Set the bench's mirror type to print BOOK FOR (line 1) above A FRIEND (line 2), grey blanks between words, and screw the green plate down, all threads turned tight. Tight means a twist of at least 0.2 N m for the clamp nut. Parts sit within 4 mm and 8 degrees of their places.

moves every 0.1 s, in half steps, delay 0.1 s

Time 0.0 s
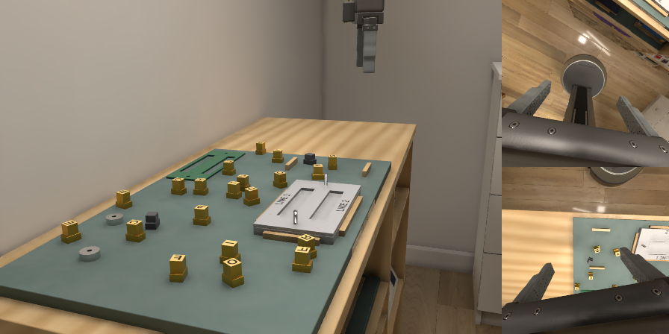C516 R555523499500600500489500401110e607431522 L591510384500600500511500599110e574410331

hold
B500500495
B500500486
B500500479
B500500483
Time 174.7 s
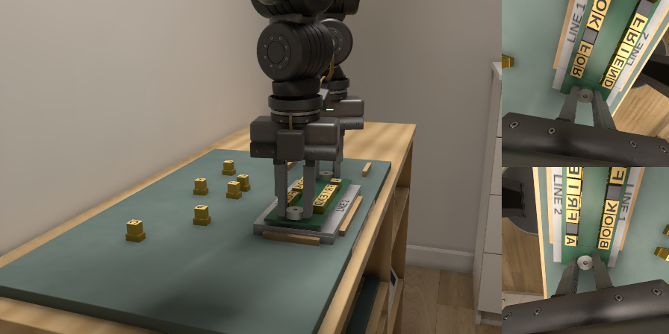C516 R530563455500600500403500524023e545454500 L514563414500600500590500457023e483461372

R500500500500608500500 L500500500500608500500e504490505
R500500500500608500500 L500500500500608500500
R500500500500608500500e500512507 L500500500500608500500
R500500500500610500500 L500500500498610501500
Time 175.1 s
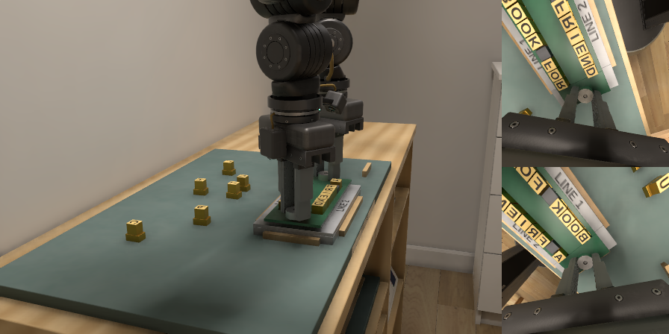C516 R530563455500600500442500582023e545457502 L514563414501600500540500408023e483460373

R500502500500608500500 L500500500498608501500
R500502500500608500500e499512506 L500500500500608500500e504490505
R500502500500608500500 L500500500500608500500
R500502500500608500500 L500500500500610500500
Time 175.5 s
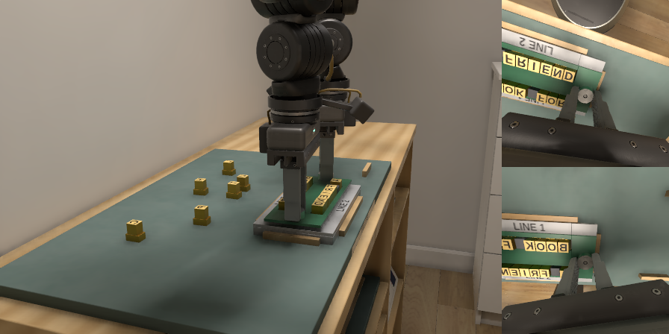C516 R530563455500600500520500598023e545460504 L514563414500600500460500408023e484459374

R500502500500608500500 L500500500500608500500e504490505
R500502500500610500500 L500500500500608500500
R500502500500608500500e500514503 L500500500500608500500
R500502500500608500500 L500500500500608500500
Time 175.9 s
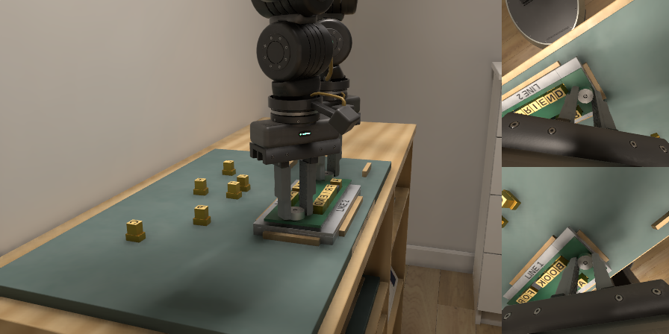C516 R530563455500600500590500543023e545464506 L514563414500600500403500477023e484456375

R500502500500608500500 L500500500500608500500
R500502500500608500500e501512504 L500500500500610500500e505490506
R500502500500610500500 L500500500500610500500
R500502500500608500500 L500500500500608500500
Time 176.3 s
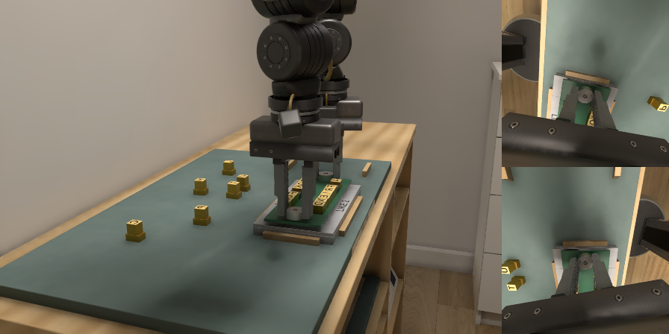C516 R530563455500600500596500473023e546466507 L514563414500600500412500547023e485455376

R500502500500608500500 L500500500500608500500
R500502500500608500500e504512505 L500500500500608500500e505490506
R500502500500604500500 L500500500500604500500
R500502500500586500500 L500500500500586500500
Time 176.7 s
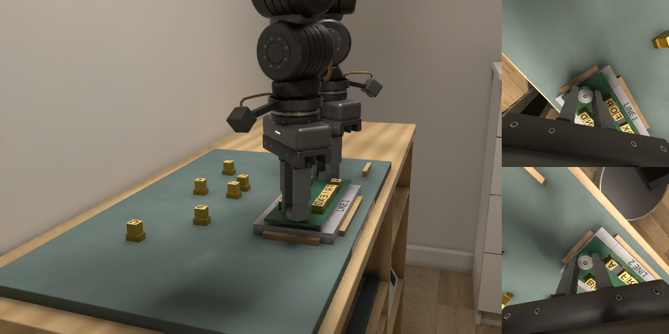C516 R530563455500600500546500411023e546469508 L514563414500600500474500596023e486454377

R500502500500562500500 L500500500500562500500
R500502500500534500500 L500500500500532500500
L500500500500510500500
hold
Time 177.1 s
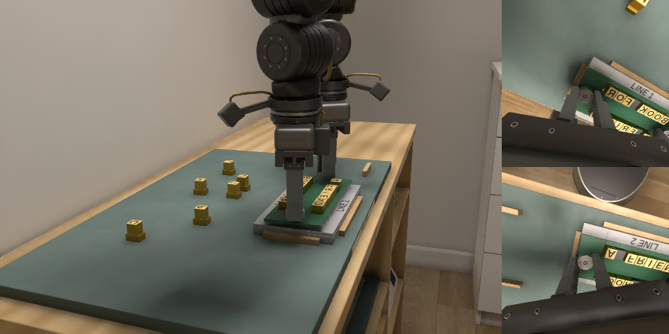C516 R530563455500600500509500400023e546471509 L514563414500600500512500599023e486453377

hold
R500502500500498500510 L500500500500500500510
R500502500500498500507 L500500500500500500507
hold
hold
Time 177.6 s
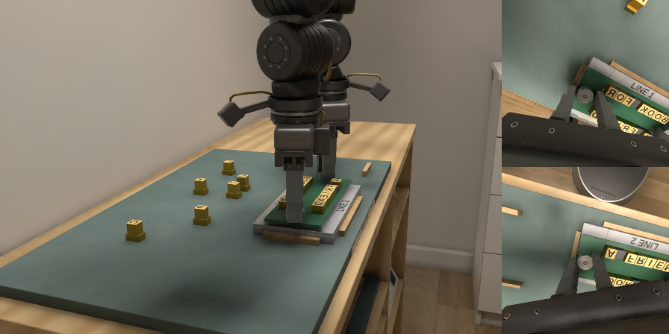C516 R530563455500600500509500400025e546471509 L514563414500600500512500599033e486453377

R500500500500492500500 L500500500500492500500
R502498499500454500500 L502498499500454500500e501498502
R502498499500414500500 L502498499500414500500
R500500500500396500500e499482496 L500498500500396500500
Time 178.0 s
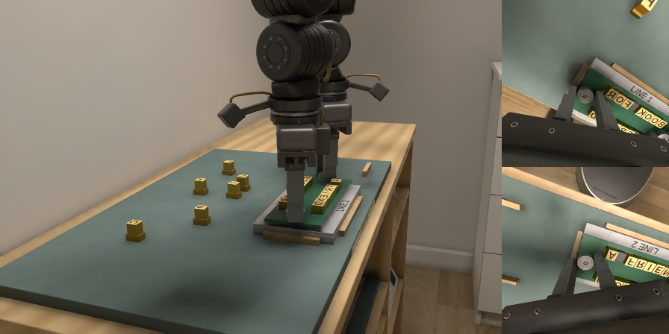C516 R530563455500600500524500403030e546471508 L514563414500600500497500600030e486453377

R500500500500392500500 L500500500500390500500
R500498500500390500500 L500500500500390500500e499502498
R500500500500392500500 L500500500500392500500
R501500502500392500500e499484496 L500500500500392500500
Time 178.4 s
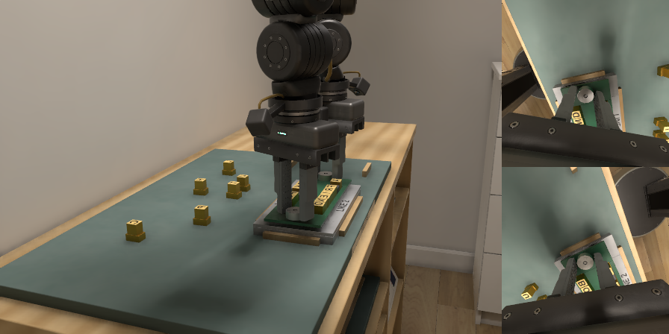C516 R530563455500600500586500450030e546468507 L514563414500600500426500567030e485454376

R500500500500392500500 L500500500500392500500
R500500500500392500500 L500500500500394500500
R499500498500392500500e498484494 L502500499500392500500e499506498
R500498500500392500500 L500500500500392500500
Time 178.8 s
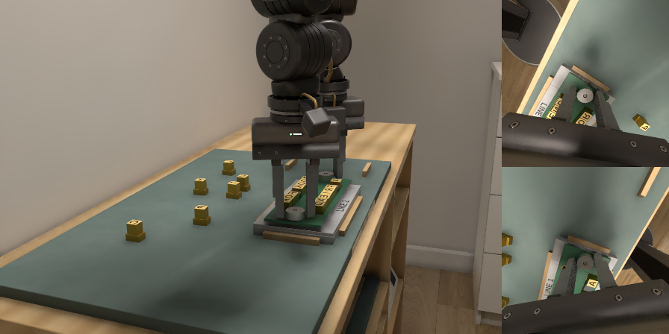C516 R530563455500600500596500529030e545465506 L514563414500600500400500492030e484456375

R500498500500392500500 L500500500500392500500
R501500502500392500500e500484493 L500500500500390500500
R500500500500392500500 L500500500500392500500
R500500500500390500500 L500500500500392500500e501502502
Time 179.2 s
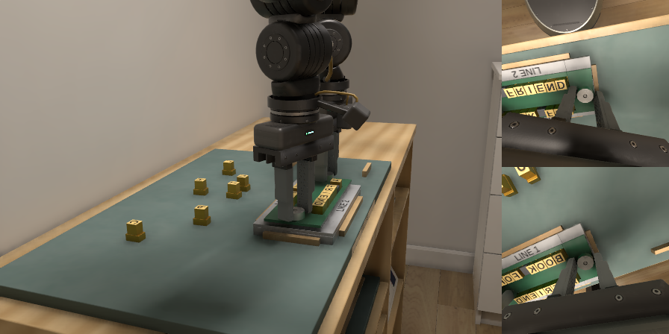C516 R530563455500600500545500589030e545461504 L514563414500600500438500422030e484458374

R502500499500392500500 L500500500500394500500
R500500500500392500500 L503498500500392500500
R500500500500392500500e500480490 L503500500499392498500
R500500500500394500500 L500500500499392498500
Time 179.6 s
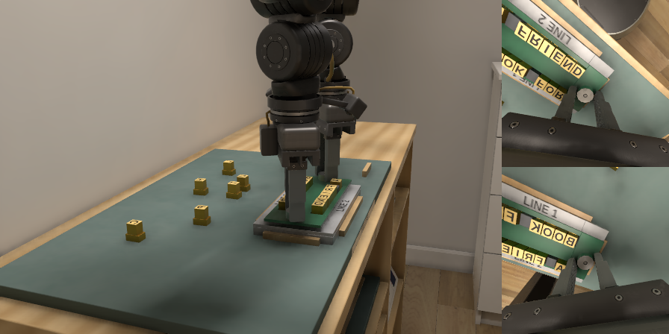C516 R530563455500600501464499593030e545459503 L514563414500600500515500401030e483459373

R500498500499392498500 L499500498500392500500e499504498
R500498500499392498500 L500500500500392500500
R500500500498396501500 L501500502500394500500
R502500499498416501500 L500500500500414500500
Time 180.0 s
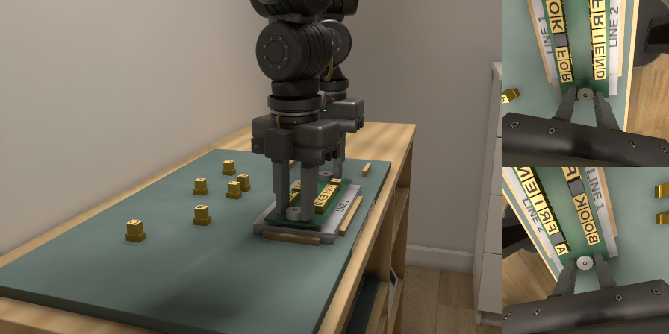C516 R530563455500600500404500529030e545455501 L514563414500600500588500452030e482462372

R500500500500438500470 L500500500500440500470
R500500500500466500500 L500500500500468500500
R500500500500490500500
hold
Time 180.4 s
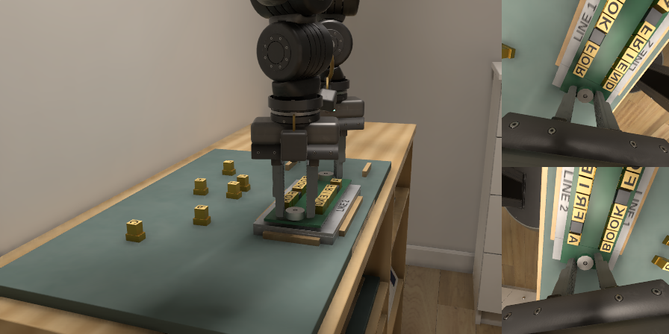C516 R530563455500600500400500491028e545454500 L514563414500600500599500488024e482463372

L500500500500500500500e502492503
hold
R500500500500508500500e500494493 L500500500500508500500
R500500500500546500500 L500500500500546500500
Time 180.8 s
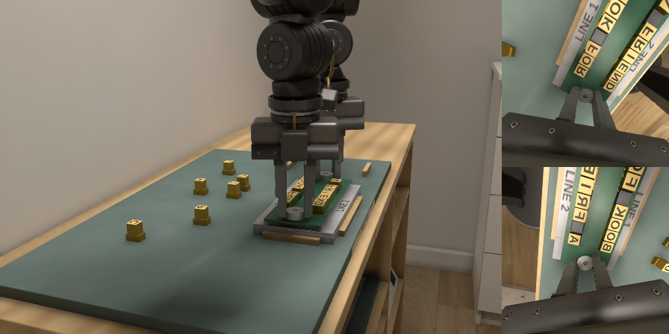C516 R530563455500600500400500491023e545453500 L514563414500600500599500488023e482462372

R500500500500586500500 L500500500500586500500
R500500500500604500500 L500500500500604500500
R500500500500608500500 L500500500500608500500e504490505
R500500500500610500500 L500500500498608501500
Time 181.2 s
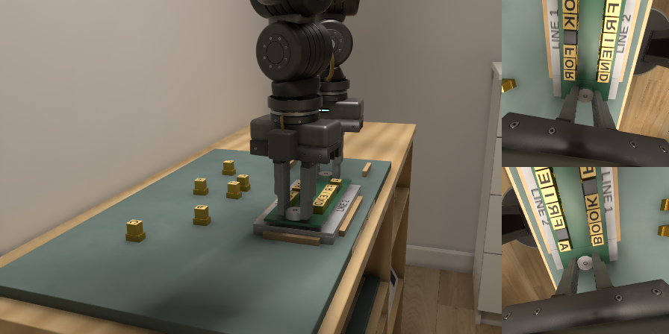C516 R530563455500600500409500543023e545456501 L514563414500600500580500439023e482461372

R500500500500608500500e500510507 L500500500498608501500
R500500500500608500500 L500500500500608500500
R500500500500608500500 L500500500500608500500
R500500500500608500500 L500500500500608500500e505488506
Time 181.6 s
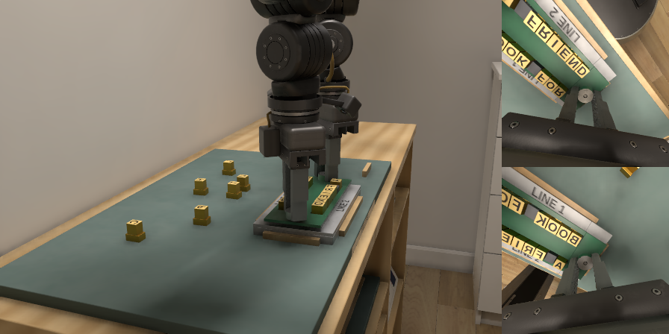C516 R530563455499600500470500595023e545459503 L514563414500600500510500400023e483460373

R500500500500608500500 L500500500500608500500
R500500500500608500500e500510507 L500500500500608500500
R500500500500608500500 L500500500500608500500
R500500500500608500500 L500500500500610500500
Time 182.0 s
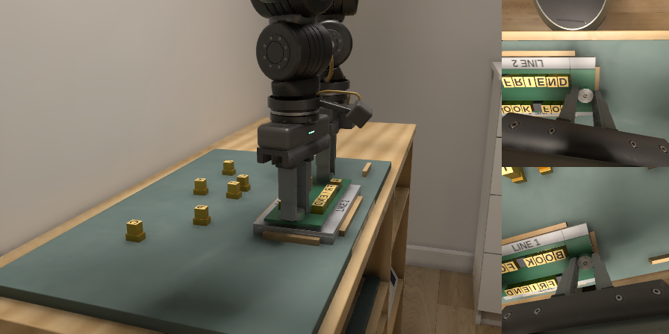C516 R530563455500600500549500587023e545462505 L514563414500600499434500425023e484458374

R500500500500608500500 L500500500500608500500e504490505
R500500500500608500500 L500500500500608500500
R500500500500610500500e501510504 L500500500500608500500
R500500500500608500500 L500500500500608500500
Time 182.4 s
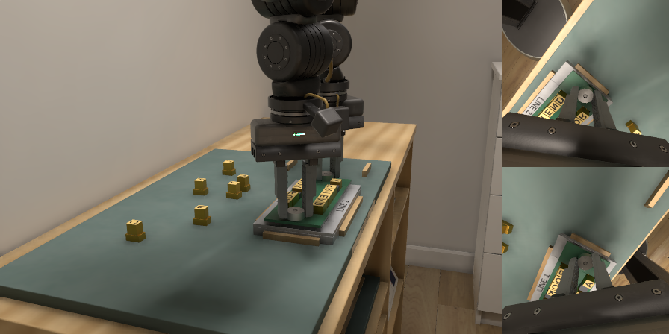C516 R530563455500600501597500524023e545466506 L514563414500600499400500497023e485456375

R500500500500606500500 L500500500500608500500e504490505
R500500500500608500500 L500500500500608500500
R500500500500608500500 L500500500500608500500
R500500500500608500500e502510506 L500500500500608500500e502492503
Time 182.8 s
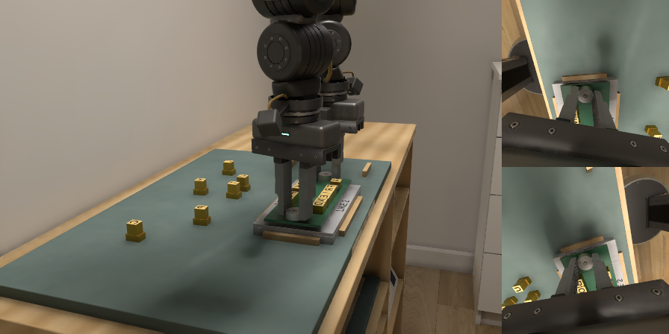C516 R530563455500600500578500437023e546469508 L514563414500600500437500578023e485454376

R500500500500604500500 L500500500500604500500
R500500500500584500500 L500500500500584500500
R500500500500562500500e500496500 L500500500500562500500
R500500500500534500500 L500500500500534500500
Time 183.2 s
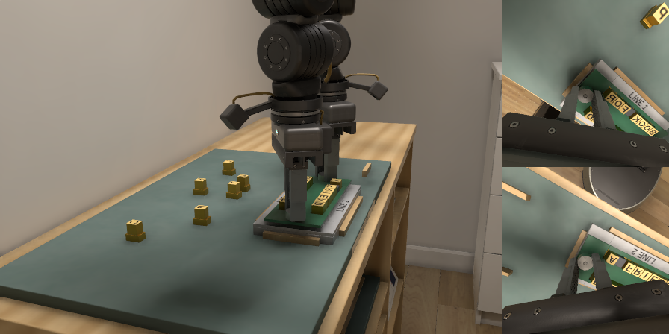C516 R530563455501600500519500402023e546470508 L514563414500600500502500600023e486453377

hold
hold
R500500500500500500510 L500500500500500500510
R500500500500500500507 L500500500500500500507
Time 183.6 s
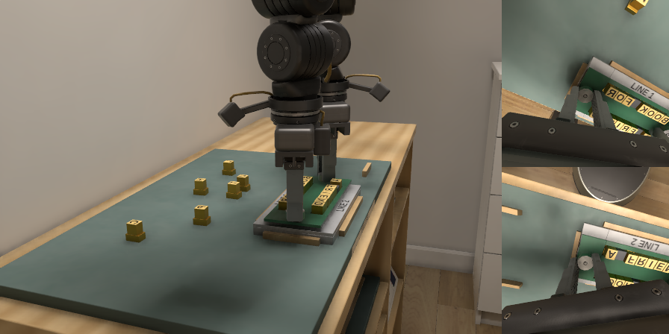C516 R530563455500600500510500400023e546470508 L514563414500600500511500599023e486453377

hold
hold
R500500500500492500500 L500500500500492500500
R500498500500454500500 L502500499500454500500e500500500
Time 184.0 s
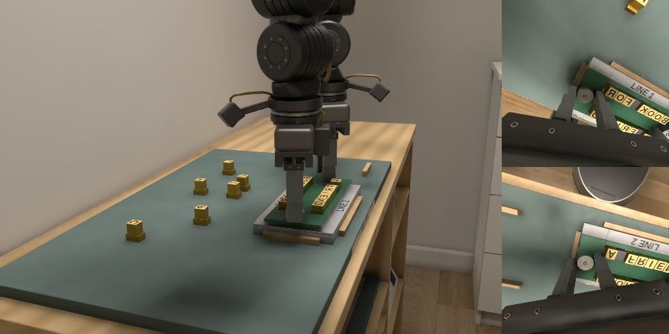C516 R530564455501600500510500401030e546470508 L514563414500600500511500599030e486453377

R500498500500414500500 L502498499500414500500
R500498500500394500500e498482491 L500498500500394500500
R502500499500392500500 L500500500500392500500
R500500500500392500500 L500500500500392500500e499504498
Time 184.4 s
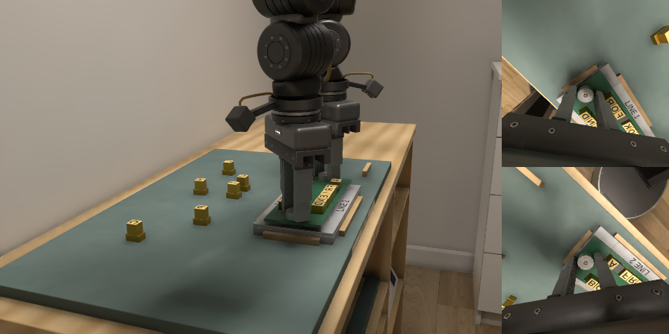C516 R530563455500600500559500419030e546468507 L514563414500600500459500591030e486454376

R500500500500392500500 L500500500500392500500
R501500502500392500500e500482493 L500500500500392500500
R502500499500392500500 L500500500500392500500
R500498500500392500500 L502500499500392500500e499502498
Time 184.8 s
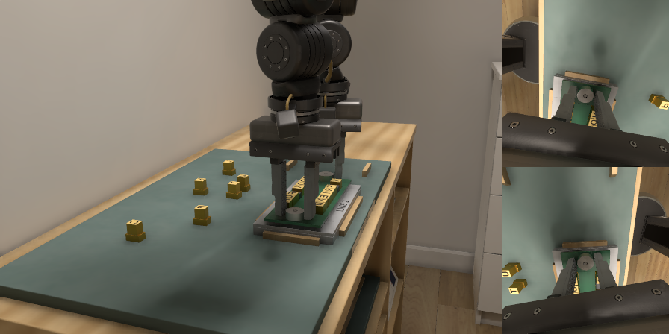C516 R530563455500600500599500489030e545465506 L514563414500600500405500532030e485456375

R500500500500392500500 L502500499500392500500
R500500500500392500500e498486491 L500500500500392500500
R500500500500392500500 L500500500500392500500
R500498500500392500500e500484493 L500500500500392500500
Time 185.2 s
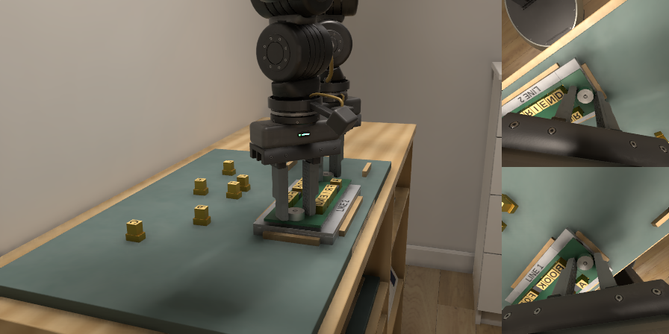C516 R530563455500600500576500565030e545461504 L514563414501600500412500452030e484457375

R502500499500392500500 L500500500500392500500
R500500500500392500500e501482492 L500500500498392501500e498504501
R500500500500392500500 L500500500500392500500
R500498500500390500500 L501498502500390500500
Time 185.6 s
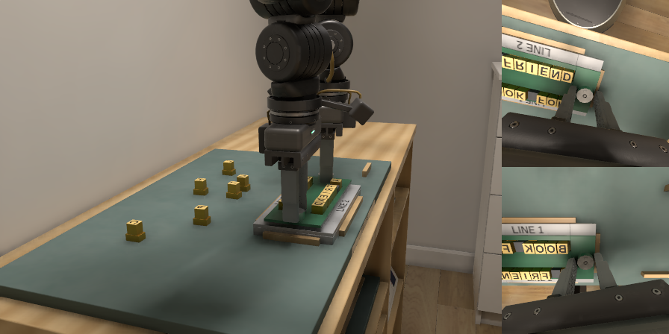C516 R530563455500600501495499600030e545457502 L514563414500600500484500401030e483459373

R500498500500392500500e500484493 L500500500500392500500e499504498
R500500500500392500500 L500500500500392500500
R500500500499392498500 L500500500500392500500
R500500500499392498500e501484492 L502500499500392500500
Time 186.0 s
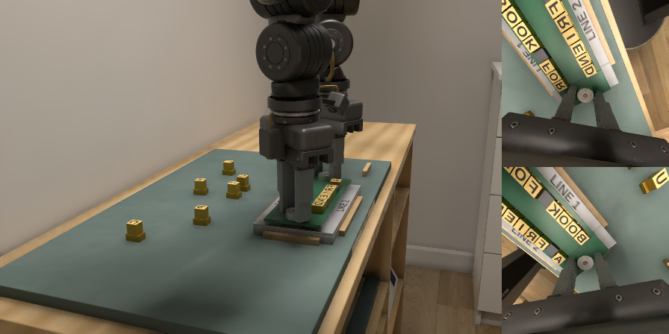C516 R530563455500600500423500564030e545455500 L514563414500600500561500421030e483461373

R500500500500394500500 L500500500500394500500
R500500500500414500500 L500500500500414500500e499502498
R500500500500438500470 L500500500500438500470
R500500500500466500500 L501500502500466500500
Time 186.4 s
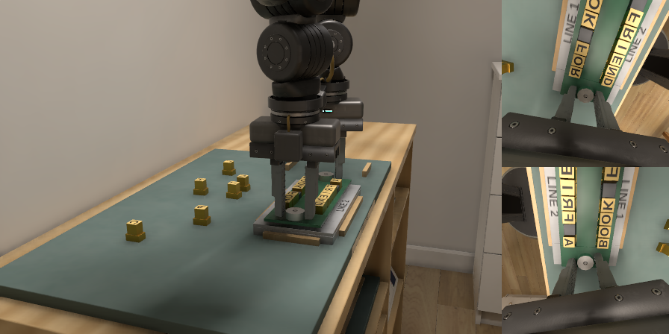C516 R530563455500600500400500505030e545452498 L514563414500600500597500474030e482462372

hold
L500500500
R500498500500508500500 L500500500500508500500
R500498500500546500500 L500500500500546500500
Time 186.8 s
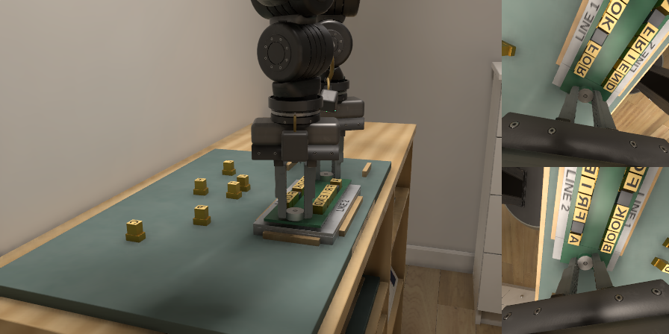C516 R530563455500600500400500490023e545452498 L514563414500600500599500488023e482462372

R500498500500586500500e502508509 L500500500500586500500e500492503
R500498500500606500500 L500500500500604500500
R500500500500608500500 L500500500500608500500
R500500500500608500500e502510509 L500500500500608500500e504490505
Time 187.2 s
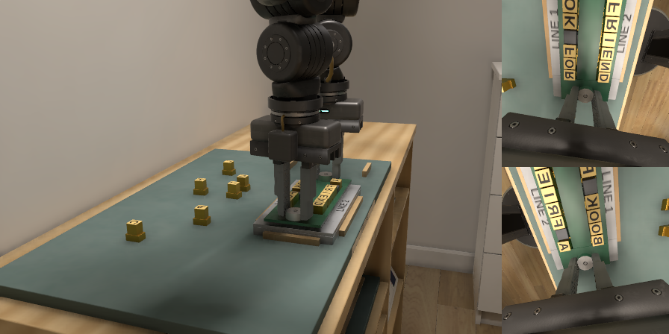C516 R530563455500600500415500552023e545455500 L514563414500600500573500432023e483461373

R500500500500608500500 L500500500500608500500
R500500500501608502500 L502500499500610500500
R500500500500608500500 L502500499498608501500
R500500500500608500500e500512507 L502500499498608501500e504488509
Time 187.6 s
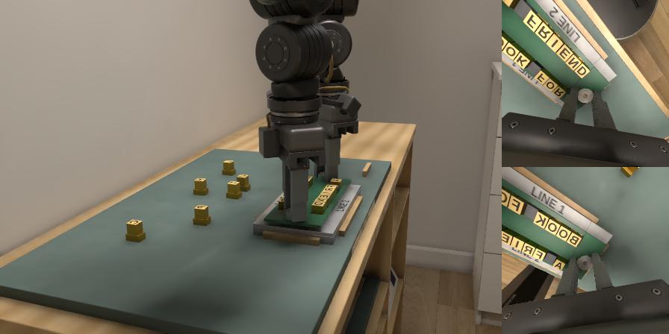C516 R530563455500600500479500598023e545458503 L514563414501600500500500400023e483460374

R500500500500608500500 L500500500500608500500
R500500500500608500500 L500500500500608500500
R500500500500608500500 L500500500500608500500e504490505
R500500500500608500500 L500500500500608500500
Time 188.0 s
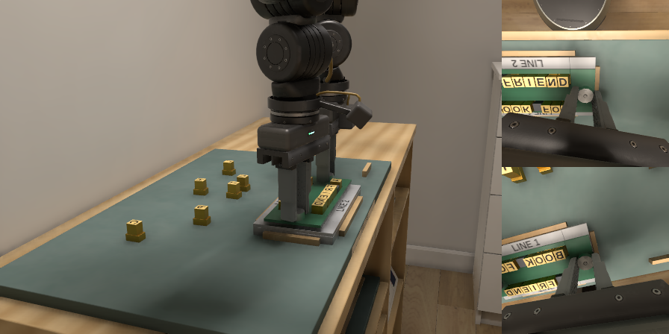C516 R530564455500600500557500582023e545461505 L514563414500600500427500432023e484457375

R500500500500608500500e500510503 L500500500500608500500
R500500500502610499500 L500500500500610500500
R500500500502610499500 L500500500500608500500
R500500500500608500500 L500500500500608500500e505488506
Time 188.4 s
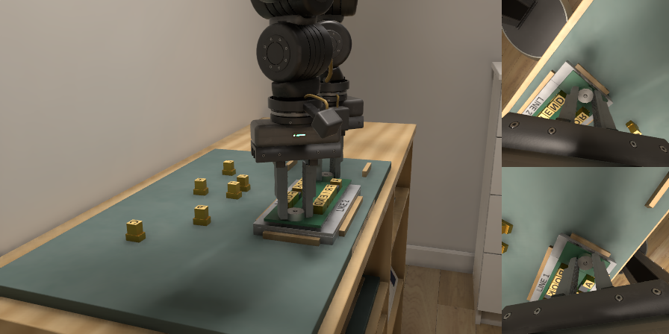C516 R530564455500600500597500524023e545463505 L514563414500600500400500497023e484457375

R500500500500608500500 L500500500500610500500
R500500500500610500500e501510504 L500500500500610500500
R500500500500608500500 L500500500500608500500
R500500500500608500500 L500500500500608500500
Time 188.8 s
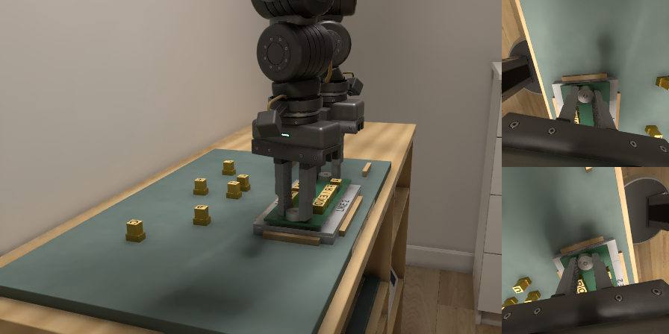C516 R530564455500600500583500445023e545466507 L514564414500600500430500571023e485455376

R500500500500606500500 L500500500500606500500e504492505
R500500500500586500500 L500500500500586500500
R500500500500560500500 L500500500500560500500
R500500500500532500500 L500500500500532500500
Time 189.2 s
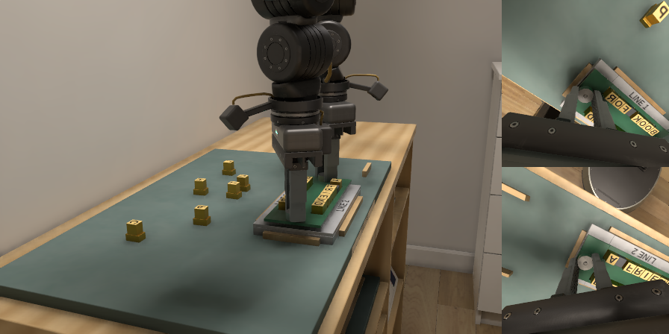C516 R530564455500600500519500402023e546470508 L514564414500600500502500600023e486453377

R500500500500512500500
hold
hold
R500500500500500500510 L500500500500500500510
R500500500500500500507 L500500500500500500507
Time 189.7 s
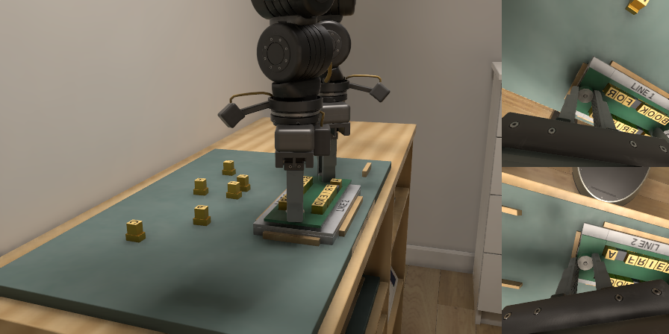C516 R530564455500600500509500400023e546471508 L514564414500600500511500599023e486453377

hold
hold
R500500500500492500500 L500500500500494500500
R500498500500454500500e499484496 L500498500500454500500
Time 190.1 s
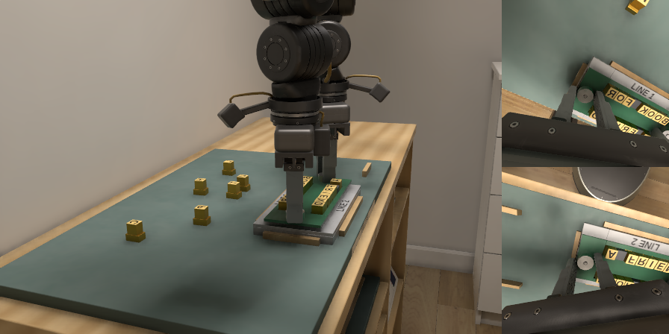C516 R530564455500600500510500401030e546471508 L514564414500600500511500599030e486453377

R500498500500412500500 L500498500500412500500e500498497
R499498498500392500500 L502500499500394500500
R502500499500390500500 L502500499500390500500
R500498500500390500500 L500500500500388500500
